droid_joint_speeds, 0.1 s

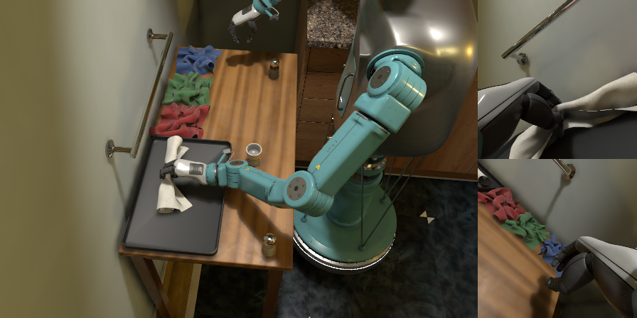R joints 82 65 -98 119 39 -55 67, 487 -270 143, 0 0 -100, 100 8 0, 24, tips 15 27 124, 21 66 125, 4 66 125. L joints 42 39 -74 75 -56 -49 138, 622 281 49, 73 -6 -68, -67 -26 -69, 0, tips 15 -43 122, 21 -56 125, 4 -55 123. Torso joints 304. Base. Camera 283 951 1107, 10 -58 -81, -98 -18 0

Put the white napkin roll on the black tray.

[0.00, 0.00, 0.00, 0.00, 0.00, 0.00, 0.00, 0.75, 0.000, 0.000, 0.000, 0.000, 0.000, 0.000, 0.000, 0.000, 0.000, -0.04, 0.13, 0.00, 0.30, 0.35, -0.03, -0.38, 1.00, 0.000, 0.000, 0.000, 0.000, 0.000, 0.000, 0.000, 0.000, 0.000, 0.000, 0.000, 0.000, 0.00]
